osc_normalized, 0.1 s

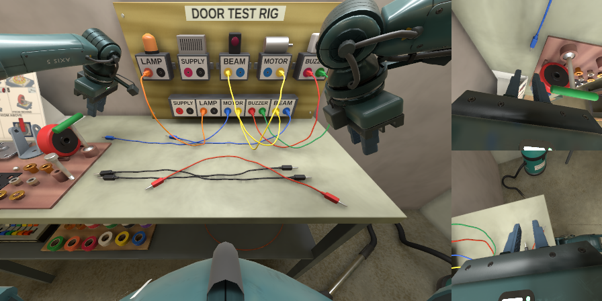R 356 -273 152, 0 -58 -82, -100 1 -1, 24. L 582 423 116, 7 57 -82, -100 9 -2, 24. Base. Head 0 40. Camera 114 0 335, 77 0 -64, 0 -100 0

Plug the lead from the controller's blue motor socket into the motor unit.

[0.000, 0.000, 0.000, 0.000, 0.000, 0.000, 0.56, 0.001, 0.012, -0.088, 0.006, 0.014, 0.068, 0.56, 0.000, 0.000, 0.000, 0.000, 0.000]
